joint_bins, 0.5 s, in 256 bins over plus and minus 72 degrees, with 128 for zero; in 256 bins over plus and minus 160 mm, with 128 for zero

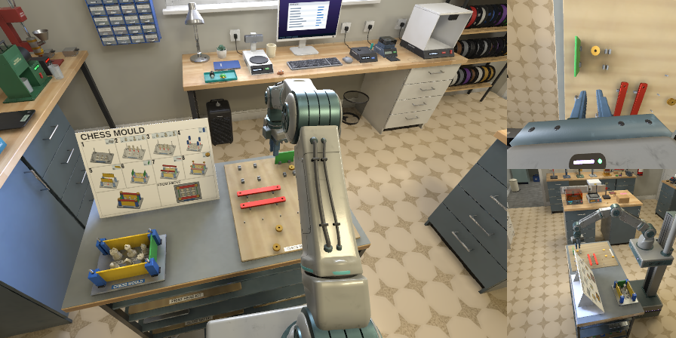R joints 5 53 2 66 -2 61 73, 707 -46 122, 0 -1 -100, -97 -24 1, 18. Torso joints 593. Base. Camera 4 138 746, 70 -10 -71, -15 -99 0

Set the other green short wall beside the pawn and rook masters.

133 146 124 98 132 140 136 41 128 128 128 128
